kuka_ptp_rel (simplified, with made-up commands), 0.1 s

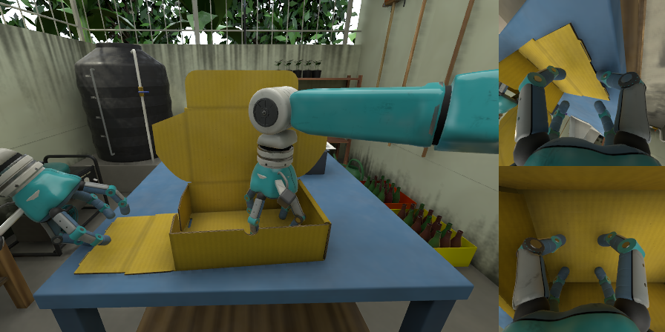R joints 68 12 -61 58 63 -87 4, 521 -42 15, 1 0 -100, 64 77 1, 65, tips 0 -39 123, 39 0 123, 0 39 123, -39 0 123. L joints 26 46 -24 95 76 -69 -39, 491 254 33, 25 -55 -79, -34 72 -61, 61, tips 0 36 123, 39 0 123, 0 -38 123, -39 0 123. Torso joints 466. Base. Head 0 22. Camera 167 0 277, 93 0 -37, 0 -100 0

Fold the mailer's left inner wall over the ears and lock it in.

R: GRIP(62.9)
L: PTP_REL {A1 0.33, A2 -0.37, A3 -0.33, A4 0.03, A5 -0.42, A6 0.03, A7 0.52}
L: GRIP(67.0)
